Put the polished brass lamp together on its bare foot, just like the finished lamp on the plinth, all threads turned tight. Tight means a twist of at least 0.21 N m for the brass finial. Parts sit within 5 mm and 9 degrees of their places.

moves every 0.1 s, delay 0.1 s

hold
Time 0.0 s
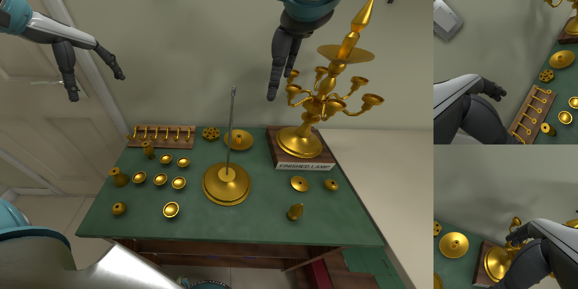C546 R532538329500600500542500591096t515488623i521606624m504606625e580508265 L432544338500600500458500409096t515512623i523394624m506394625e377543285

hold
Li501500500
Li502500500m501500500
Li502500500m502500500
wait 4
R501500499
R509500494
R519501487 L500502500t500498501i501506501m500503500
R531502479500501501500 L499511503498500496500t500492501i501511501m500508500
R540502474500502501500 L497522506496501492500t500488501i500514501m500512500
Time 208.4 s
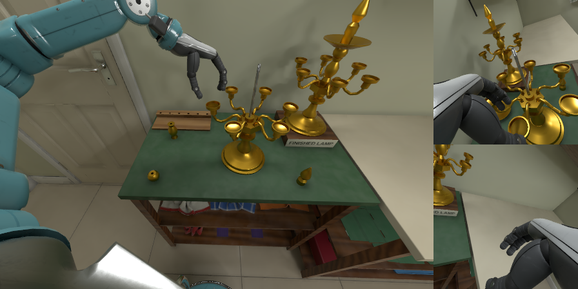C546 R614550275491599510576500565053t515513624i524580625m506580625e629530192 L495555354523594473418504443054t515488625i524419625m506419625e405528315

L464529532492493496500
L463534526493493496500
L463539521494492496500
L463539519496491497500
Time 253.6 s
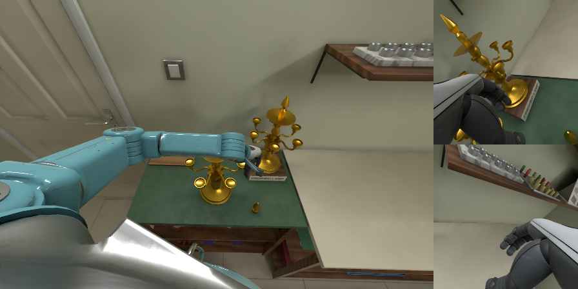C546 R623551293492599510576500565053t515513624i524580625m506580625e632541214 L535631338509599494443500418050t515485624i524421625m506421625e443580321

L517552484502497504500
L516552483502497503500e528522480
L515551484503497503500e528520479
L514549485502497503500e528519477
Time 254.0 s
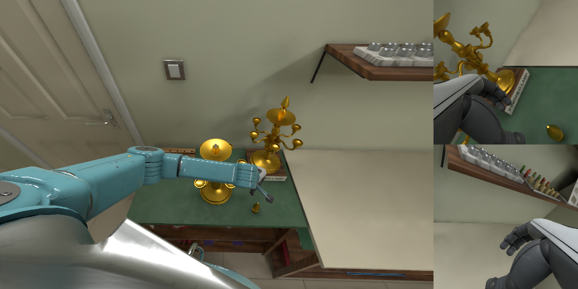C546 R623551293492599510576500565053t515513624i524580625m506580625e632541214 L542653331504600497446499416050t515485624i524421625m506421625e454590314

L511541487502497502500e524515479
L507529491502498502500e518510483
L503515496501499501500
hold
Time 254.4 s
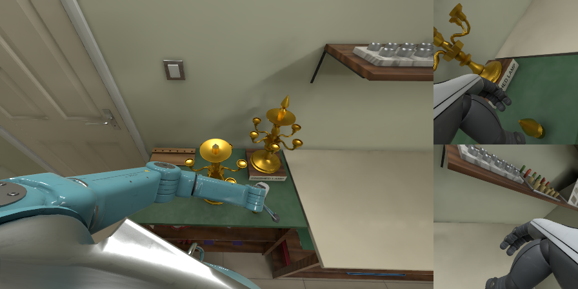C546 R623551293492599510576500565053t515513624i524580625m506580625e632541214 L547670326500600500449500414050t515485624i524421625m506421625e464597305

hold
hold
hold
L501511500
L501522500
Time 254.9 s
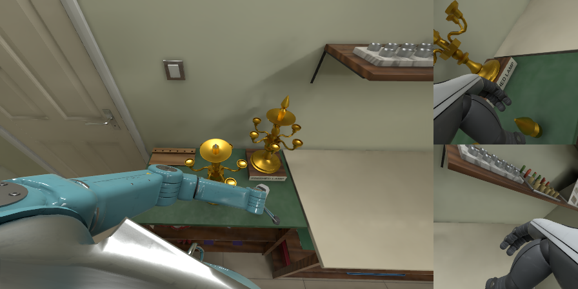C546 R623551293492599510576500565053t515513624i524580625m506580625e632541214 L547671326500600500450500414050t515485624i524421625m506421625e465597304

L501525500
L501521500t500497500i500503500m500503500
L500518500t500496500i500501500m500502500
L500515500t500490499i500504500m500504499
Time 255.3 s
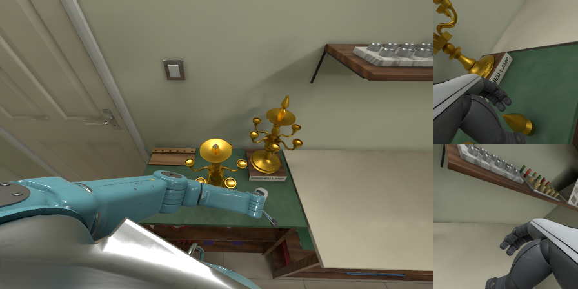C546 R623551293492599510576500565053t515513624i524580625m506580625e632541214 L547680326500600500450500414049t515485624i524421625m506421625e469599300

L500510500t500499500i500501500m500501500
Li500501500
hold
Lt500499500i500502500m500503500
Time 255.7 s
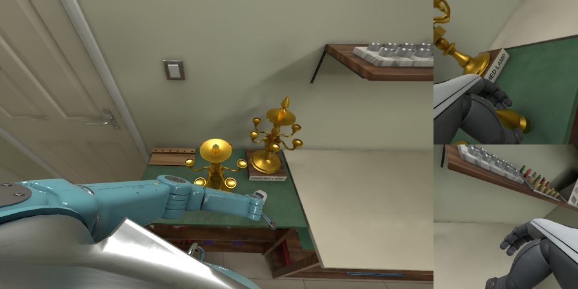C546 R623551293492599510576500565053t515513624i524580625m506580625e632541214 L547684326500600500450500414042t516480624i524424625m506424625e471600298

Lt500496500i500505500m500505500
Lm500505500
Lt500496500i500504500m500505500
Lt500497500i500504500m500505500
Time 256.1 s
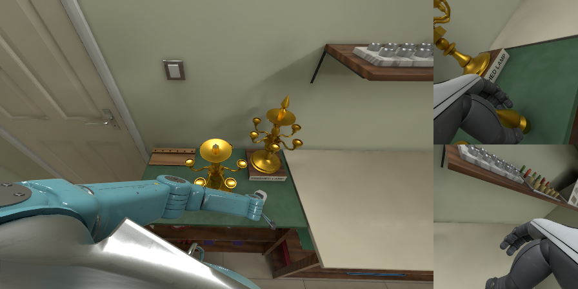C546 R623551293492599510576500565053t515513624i524580625m506580625e632541214 L547684326500600500450500414035t516478624i524428625m506429625e471600298

Lt499497500i500504500m500505500
Lt499497500i500504500m500505500
Lt500499500i500504500m500500499
Lt500501500i500504500m500500499
Lt500499500i500499500m500502499
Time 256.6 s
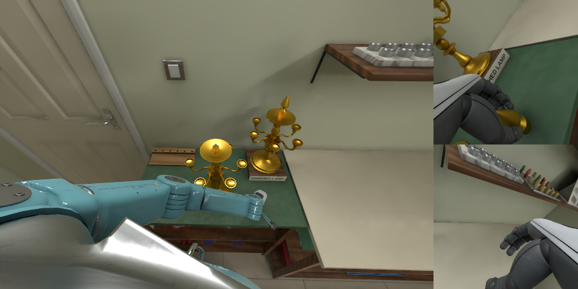C546 R623551293492599510576500565053t515513624i524580625m506580625e632541214 L547684326500600500450500414029t515476624i524433625m506432625e471600298

Lt501486497i499505499m500508498
Lt502475493i498510497m500512496
Lt502475492i498512496m499512495
Lm499513495
Lt502476492i499512496
hold
Lt502475492
Lt502474491i498512496m500513495
L500493500t502473491i498513496m500514495
L500482500t502473490
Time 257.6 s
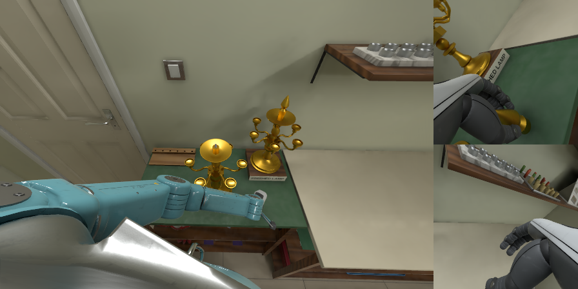C546 R623551293492599510576500565053t515513624i524580625m506580625e632541214 L547684326500600500450500414024t515473624i524434625m506434625e471600298

L500466501500503500500t503471489i498514495m499515494e484490520
L499451500500507500500t503468487i497516495m499517493e479485528
L498443500500510500500t503467487e477481530
L498440500500511500500e479479528
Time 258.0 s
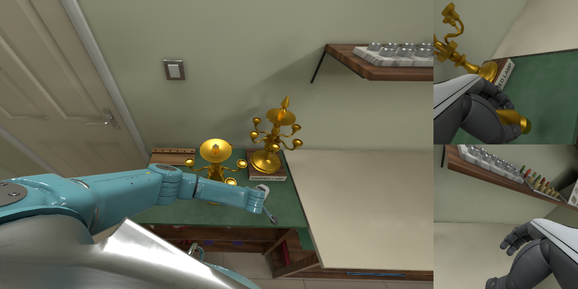C546 R623551293492599510576500565053t515513624i524580625m506580625e632541214 L547669326500600500445500417023t515473624i524435625m505434625e465597305

L496440500500510500500t503468487e482477526
L495440499500509500500e484475524
L494440499499508500500e486475521
L493440499499507500500e489474519
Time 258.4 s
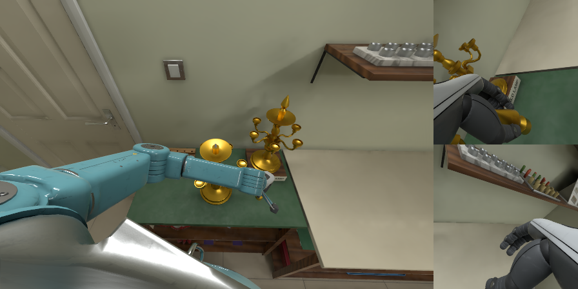C546 R623551293491599510576500565053t515513624i524580625m506580625e632541214 L545645325500600501434501425023t515473624i523435625m505435625e456588315

L492441498500505501500e491474518
L491441498500503501500e493474516
L490441498e494474515
L489440498500500500500e496474513
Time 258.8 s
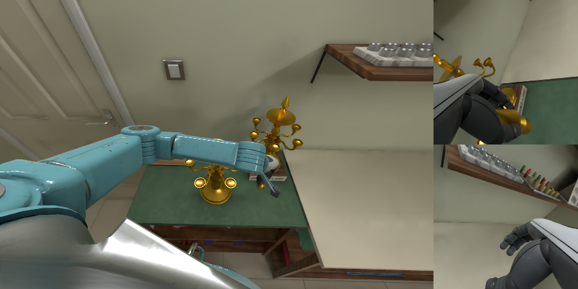C546 R623551293492599510576500565053t515513624i524580625m506580625e632541214 L541621325500600500429500429023t515473624i523434625m505435625e452578322

L487441497500497500500e498474512
L486441497500495500500e501473511
L484442497500492500500e502473510
L482443497500489501500e504473509
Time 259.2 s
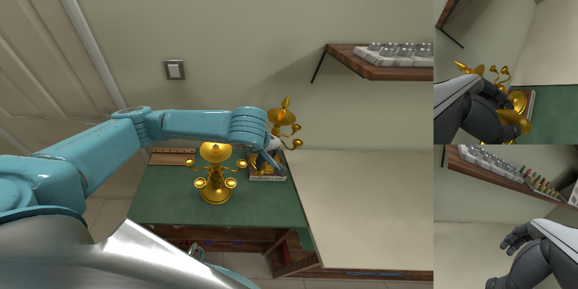C546 R623551293492599510576500565053t515513624i524580625m506580625e632541214 L536597324501600500433501426023t515473624i523434625m505435625e451567327

L479445496499485501500e505465509
L476447496499482500500e502453509
L474453497500481500500e495447508
L473461498500480501500e494448504
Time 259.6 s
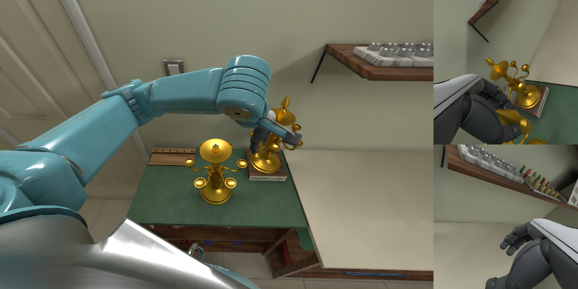C546 R623551293492599510576500565053t515513624i524580625m506580625e632541214 L526575322501600500450500413023t515473624i523434625m505435625e451553331

L473471499500479501500t502468487i498517494e492455501
L474479501500479500500e489461498
L475488504500479500500e486466497
L475496506500479500500e486473496
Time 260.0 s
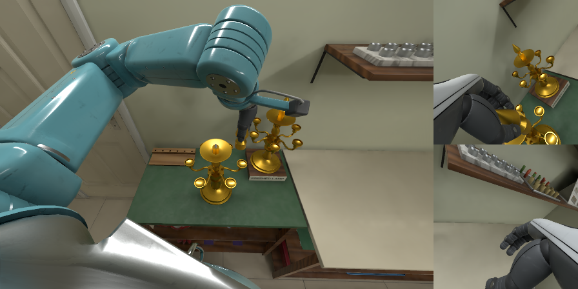C546 R623551293492599510576500565053t515513624i524580625m506580625e632541214 L515565322501600500477500403023t515473624i524435625m505435625e448535332

L478502508500480500500e488477495
L481508509499480501500e490479495
L483511511499480501500e492481495
L485514512500480500500e496484495
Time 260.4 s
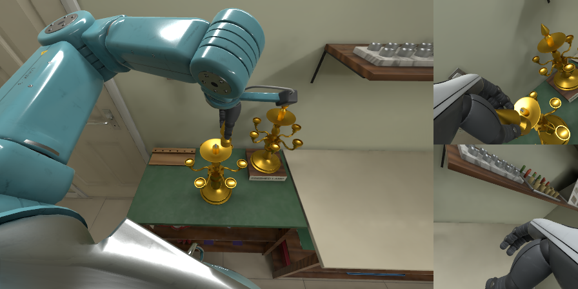C546 R623551293492599510576500565053t515513624i524580625m506580625e632541214 L506567325500600500506500400023t515473624i524435625m505435625e442525330

L488516513501480500500e499485496
L489517514500480500500e502487496
L491517514500480500500e504487496
L492517514500480500500e507487496
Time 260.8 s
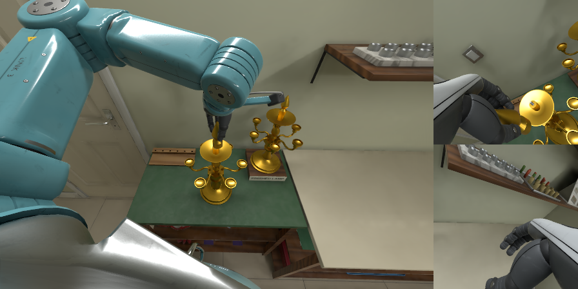C546 R623551293492599510576500565053t515513624i524580625m506580625e632541214 L501575331500600500535500406023t515473624i524435625m505435625e441519328

L493517514500480500500e510487496
L494518515500480500500e512488496
L494518516500480500500e513494498
L495518516501480500500e512503501
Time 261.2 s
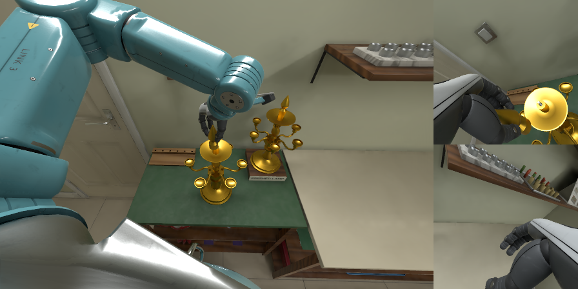C546 R623551293492599510576500565053t515513624i524580625m506580625e632541214 L498582337500600500560500420023t515473624i524435625m505435625e445514327

L495518515501480500500
L496519515500480500500
L496516514500482500500
L497513511500487500500
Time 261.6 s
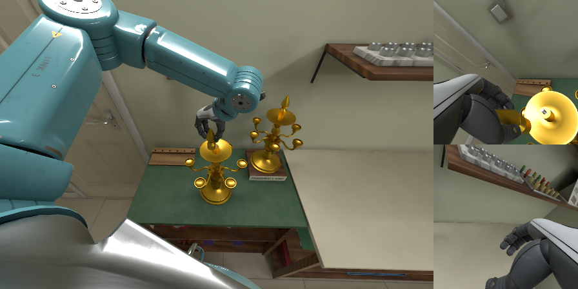C546 R623551293492599510576500565053t515513624i524580625m506580625e632541214 L496590344500600500581500441023t515473624i524435625m505435625e449517328

L498507506500492500500
hold
L500499500
Lt501468487
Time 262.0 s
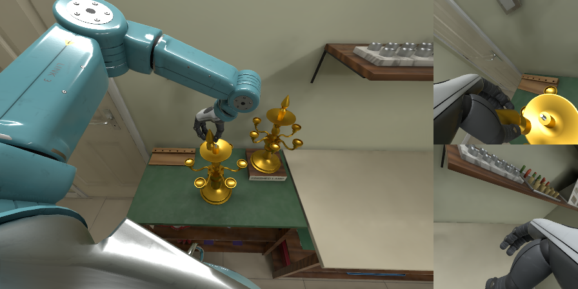C546 R623551293492599510576500565053t515513624i524580625m506580625e632541214 L496593346500600500586500450023t515473624i524435625m505435625e451520329

hold
L501499502
L505500509501500501500
L510501517
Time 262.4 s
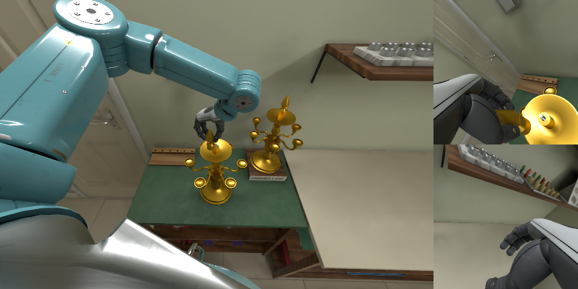C546 R623551293492599510576500565053t515513624i524580625m506580625e632541214 L496593347500600500586500449023t513473624i524435625m505434626e451520329

L511503519500500502500
L510504516
L505506509
L502508503501500500500
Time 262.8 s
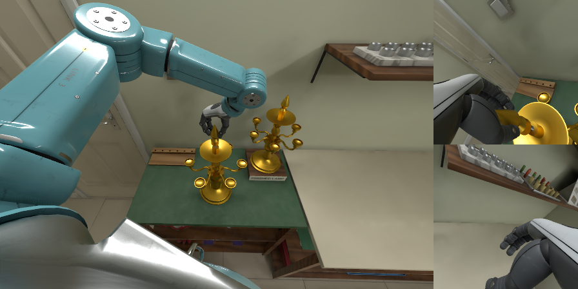C546 R623551293492599510576500565053t515513624i524580625m506580625e632541214 L500595354498600500586502450023t513473624i524435625m505434626e456523329

L500508500
L500507500t504468487
L500506500500500498500
L499505500e498499500
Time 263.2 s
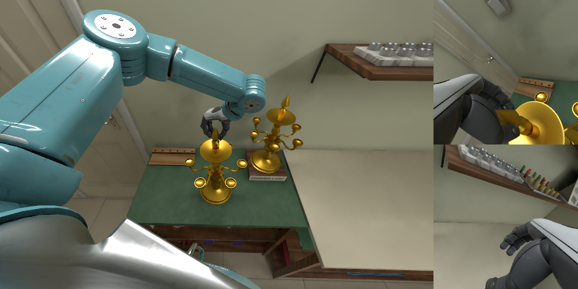C546 R623551293492599510576500565053t515513624i524580625m506580625e632541214 L500599354498600501586502450023t513473624i524435625m505434626e457525330

L499503500
hold
L500501500499500499500
hold
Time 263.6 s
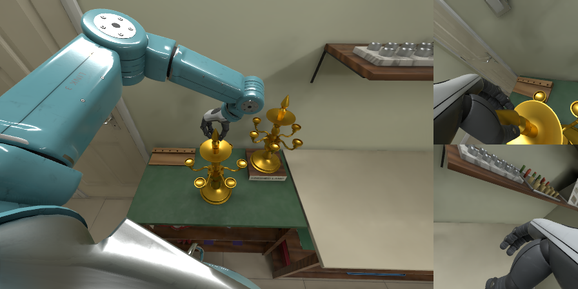C546 R623551293492599510576500565053t515513624i524580625m506580625e632541214 L500599354499600501586501450023t513473624i524435625m505434625e457525330

hold
L500501499500511500500
L500501499500524500500
L499501500500539500500
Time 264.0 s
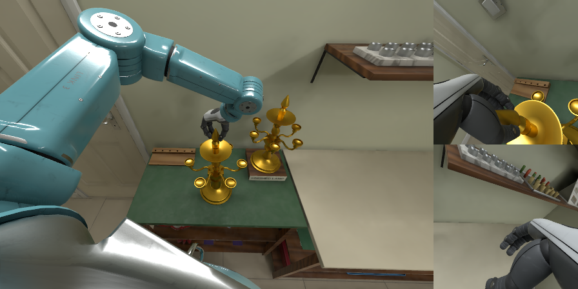C546 R623551293492599510576500565053t515513624i524580625m506580625e632541214 L500599354500600500581500441023t514473624i524435625m505434625e456524330

L499501500500549500500t505468487e464491499
L499501500500555500500e457489496
L500501500499556500500
L500501500499556500500e444509493
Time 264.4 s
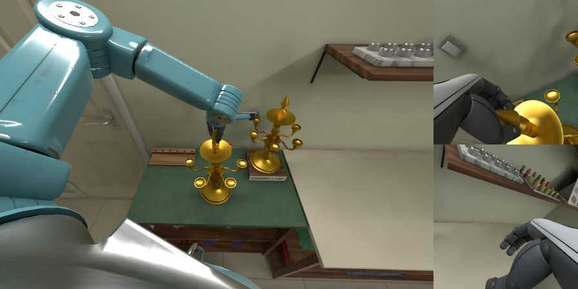C546 R623551293491599510576500565053t515513624i524580625m506580625e632541214 L500600354500600501524501403023t515473624i524435625m505435625e443521329

L500501500499556500500
L499501500500555499500e448519488
L499501500500552499500
L499501500500545500500
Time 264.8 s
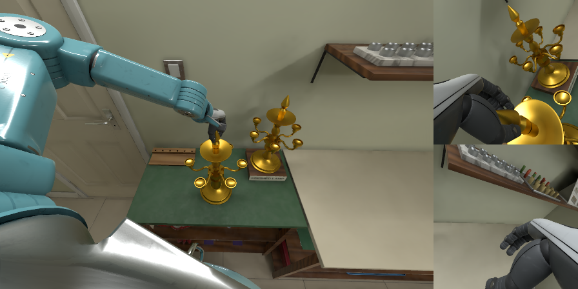C546 R623551293492599510576500565053t515513624i524580625m506580625e632541214 L500600354500600500448500414023t515473624i524435625m505435625e421525325

L500501500500538500500
L500501501499533500500
L500501501499532500500e497507500
L500501501500532500500e496521502
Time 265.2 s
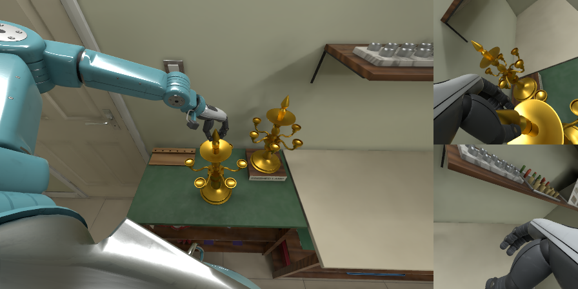C546 R623551293492599510576500565053t515513624i524580625m506580625e632541214 L500600354499600500412500453023t516473624i524435625m505435625e414526323

L500501501500533500500e497528503
L500501501500534500500e503530506
L500500501500541500500t501467487i497517494e513534508
L500501501500548500500
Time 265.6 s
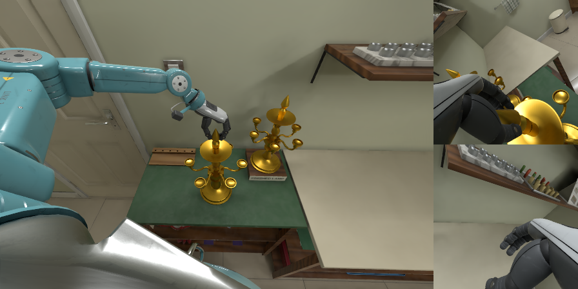C546 R623551293492599510576500565053t515513624i524580625m506580625e632541214 L500600354500600500400500499023t517473624i524435625m505436625e414536324

L500501501500553500500
L500501501500556501500
L500501501500557501500
L500501501500556501500e558500510
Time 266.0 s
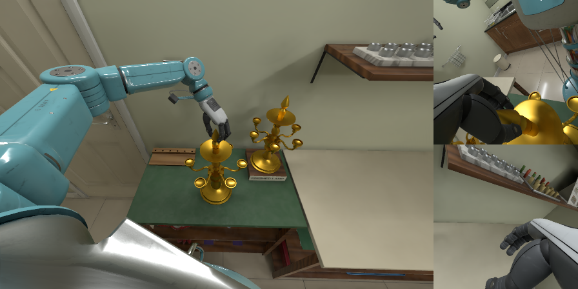C546 R623551293492599510576500565053t515513624i524580625m506580625e632541214 L500600354500600500427500568023t516473624i523435625m505436625e427545329

L500500501500547501500
L501500501500536501500
L501500501501521501500t499468487m501515494
L501500501501509501500
